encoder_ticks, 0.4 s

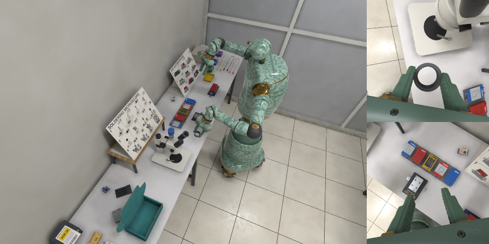R joints 104 16 -68 100 127 -124 -85, 474 -4 411, 32 18 -93, 50 -87 0, 46. L joints 76 83 -74 118 91 -91 -62, 456 446 217, 37 18 -91, 76 -62 19, 43. Torso joints 339. Base. Camera 427 1438 1443, 9 -66 -75, -99 -14 1
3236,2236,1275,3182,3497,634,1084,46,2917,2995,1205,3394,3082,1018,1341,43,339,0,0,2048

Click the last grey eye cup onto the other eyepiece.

3235,2235,1275,3181,3496,634,1084,46,2992,3109,1305,3453,3243,922,1406,33,339,0,0,2048
